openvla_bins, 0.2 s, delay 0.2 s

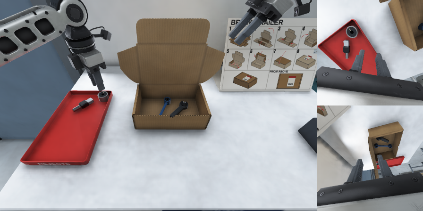R 242 -215 437, -50 61 62, -1 71 -70, 38. L -204 -71 471, 1 71 71, 71 50 -50, 30. Base. Head 0 45. Camera 1219, 0 -70 -71

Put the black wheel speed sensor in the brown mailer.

128 128 128 128 128 128 89 108 128 134 128 130 129 69 128 128 128 128 128
